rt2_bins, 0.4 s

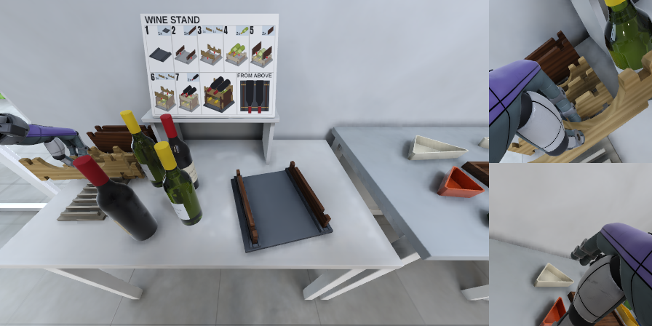R 387 -440 395, 32 -22 -92, 76 -52 39, 96, tips 15 -12 123, 21 106 124, 4 106 125, -13 107 122. L 517 474 192, -5 -2 -100, -100 2 5, 7, tips 16 -34 124, 20 -56 126, 4 -56 125, -13 -54 122. Base. Head 0 43. Camera 171 0 512, 73 0 -68, 0 -100 0

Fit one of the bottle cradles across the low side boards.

0 128 128 128 128 128 128 0 128 128 128 128 128 128 128 128 128 128 128 128 122 64 168 122 130 131 255 128 128 128 128 128 128 128 128 128 128 128 128 128 128 128 128 128
